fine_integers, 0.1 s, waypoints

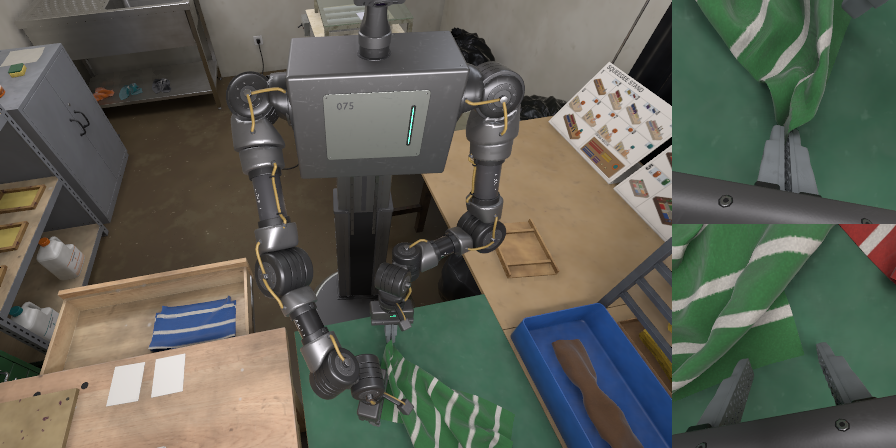R 569 -6 871, 7 18 -98, 95 -30 1, 63. L 394 44 875, 35 1 -94, 1 -100 0, 2. Base. Camera 784 -81 1864, -63 -1 -77, 2 100 -4
56925,-583,87084,-24417,-17859,-2449,6267,39363,4376,87532,-30881,-186,-5509,239,0,0,0

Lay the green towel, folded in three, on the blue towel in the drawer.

56779,-619,87038,-23890,-18564,-2167,6501,39329,4400,87549,-30876,-299,-5508,0,0,0,0
